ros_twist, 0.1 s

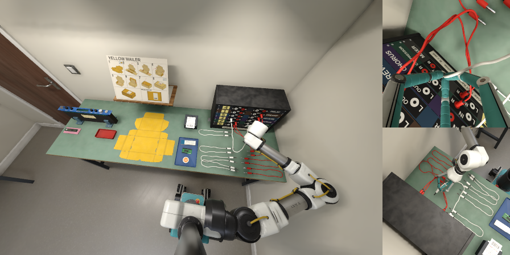R 601 -367 1013, 46 -24 -85, -12 94 -33, 1, tips 0 -13 200, 3 1 200, -5 1 202. Base. Camera 75 2 1862, 50 8 -86, 16 -99 -1

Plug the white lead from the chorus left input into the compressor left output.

twist: {linear: {x: 0.029, y: -0.015, z: -0.074}, angular: {x: 0.06, y: -0.89, z: 0.28}}
gripper: {position: 0.005}
thumb: {thumb_x: 0.000, thumb_y: 0.000, thumb_z: 0.000}
index: {index_x: 0.000, index_y: 0.000, index_z: 0.000}
middle: {middle_x: 0.000, middle_y: 0.000, middle_z: 0.000}
cmd_vel: {linear: {x: 0.000, y: 0.000}, angular: {z: 0.00}}
